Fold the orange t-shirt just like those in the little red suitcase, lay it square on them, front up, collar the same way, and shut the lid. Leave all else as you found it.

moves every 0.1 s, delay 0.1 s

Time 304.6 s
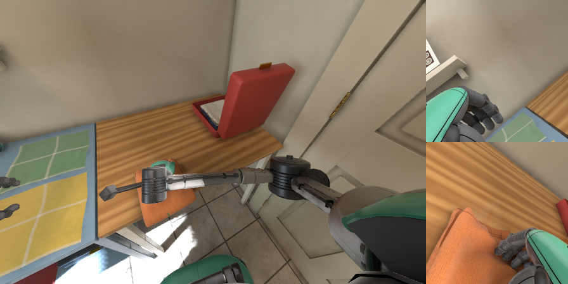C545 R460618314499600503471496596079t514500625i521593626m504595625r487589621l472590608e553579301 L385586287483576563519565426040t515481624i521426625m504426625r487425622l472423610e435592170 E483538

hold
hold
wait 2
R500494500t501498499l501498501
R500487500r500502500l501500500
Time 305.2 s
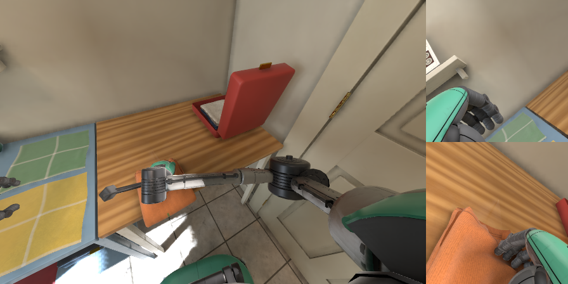C545 R461618314499600503471496596079t514500625i521593626m504595625r487589621l472590608e553579301 L385586287483576563519565426040t515481624i521426625m504426625r487425622l472423610e435592170 E483538

R500481500501500501500i500502500m500501500r500505500l500503499
R500479500t501501500i500500499m500497500r500497500l500498500
R500479500t500508500i500494499m500492500r500495500
R500481500t500511500i500490499m500490500l500496501
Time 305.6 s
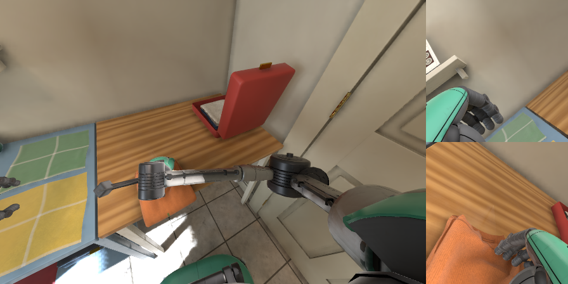C545 R461611314498600504471495596082t515498624i521594626m504595625r487592621l473591608e553578302 L385586287483576563519565426040t515481624i521426625m504426625r487425622l472423610e435592170 E483538

R502483500502499500500t500509501i500498501m500498500r500499500l500501500e501492505
R505485502503497500500t501523498i500490500m500494499r500498500l500499500
R510486504503496501500t500502500i500498500m500498500
R514488506503496501500t501509499i500492499m500495499
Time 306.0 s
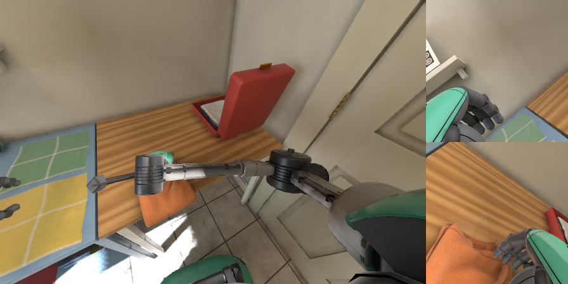C545 R461604314498600507469493595061t515511625i521587626m504587625r487586621l473588609e553575304 L385586288483576563519565426040t515481624i521426625m504426625r487425622l472423610e435592170 E483538

R518488508503497501500t500491500i500502500m500500501
R521489510503497502500t500494500
R523491511503496501500m500501500
R525493511503496501500
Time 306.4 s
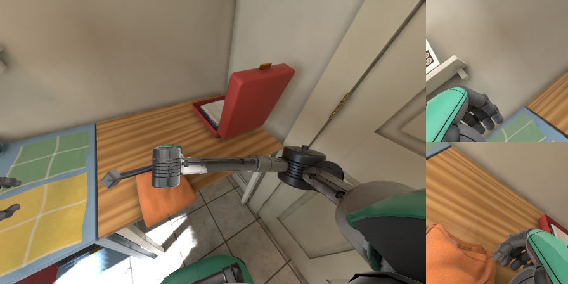C545 R468599317495599511465488593056t515513624i521583625m504584626r487585621l473586609e562573305 L385586288483576563519565426040t515481624i521426625m504426625r487425622l472423610e435592170 E483538

R526494512503497501500e534490498
R526496511502498501500e533489497
R524498511502498501500
R520499509502498501500
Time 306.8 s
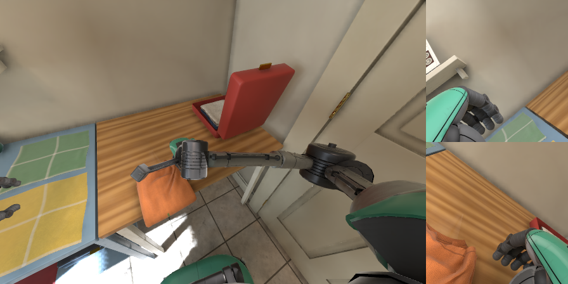C545 R479597322493599515461484590059t515510624i521584626m504584625r487585621l473586609e576569304 L385586288483576563519565426040t515481624i521426625m504426625r487425622l472423610e435592170 E483538

R513499506
R505500502500499500500
hold
R499500500
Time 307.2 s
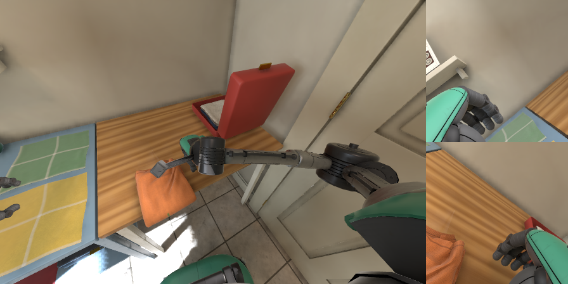C545 R484596325492598516459482589059t515510624i521584626m504584625r487585621l473586609e583567302 L385586288483576563519565426040t515481624i521426625m504426625r487425622l472423610e435592170 E483538

hold
B496494500
B489485500
B481476500
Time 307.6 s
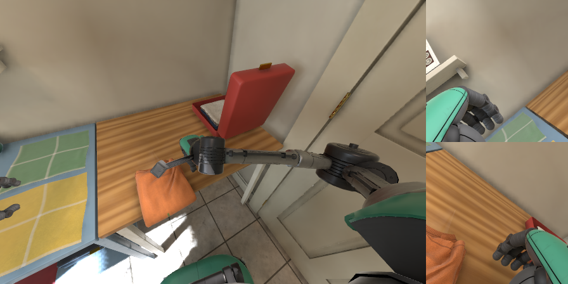C545 R485597325492598516458482589059t515510624i521584626m504584625r487585621l473586609e584567302 L385586287483576562519565426040t515481624i521426625m504426625r487425622l472423610e436592169 E483538

B476470500
B474466500
B476468500
B480473500
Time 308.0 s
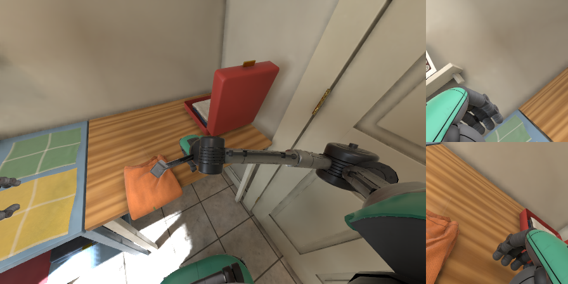C545 R484596325492598516459482589059t515510624i521584626m504584625r487585621l473586609e583567302 L384586288483576563519565426040t515481624i521426625m504426625r487425622l472423610e434592170 E483538

B487482500
B494492500
hold
B499499500
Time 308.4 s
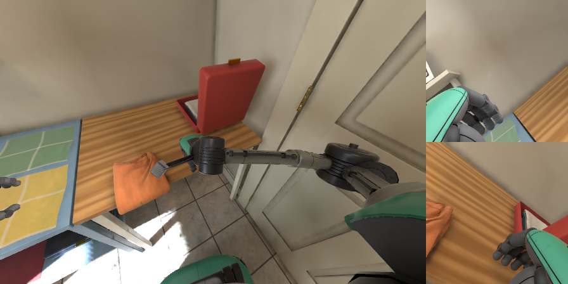C545 R484596325492598516459482589059t515510624i521584626m504584625r487585621l473586609e582567302 L384586288483576563519565426040t515481624i521426625m504426625r487425622l472423610e434592170 E483538

B498498500
B498497500
B498496500
B497496500
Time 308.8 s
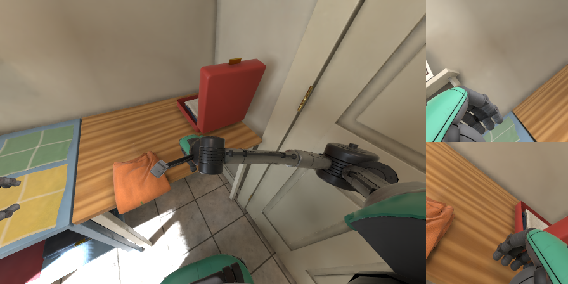C545 R484596325492598516458482589059t515510624i521584626m504584625r487585621l473586609e583567302 L385586288483576563519565426040t515481624i521426625m504426625r487425622l472423610e435592170 E483538

B496496500
B496495500
B496494500
B495493500
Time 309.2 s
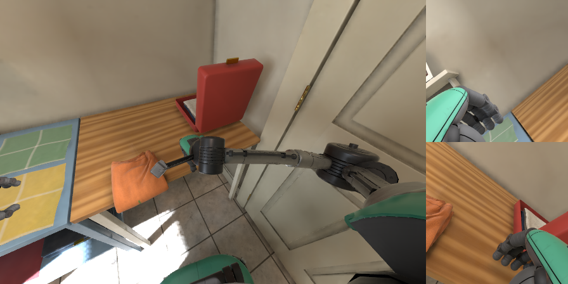C545 R484596325492598516458482589059t515510624i521584626m504584625r487585621l473586609e584567302 L385586288483576562519565426040t515481624i521426625m504426625r487425622l472423610e435592170 E483538

B494493500
B494492500
B494492500
B494492500
